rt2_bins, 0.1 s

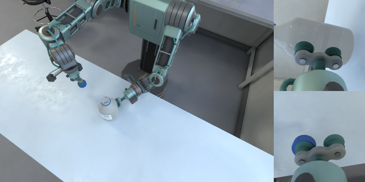R 684 -93 987, 0 -2 -100, 4 -100 2, 0. L 686 132 974, 93 -36 -9, -9 3 -100, 0. Camera 887 325 1589, -45 -20 -87, -49 87 5

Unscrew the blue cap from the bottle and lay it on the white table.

0 128 128 115 128 128 128 255 132 146 128 129 128 132 255
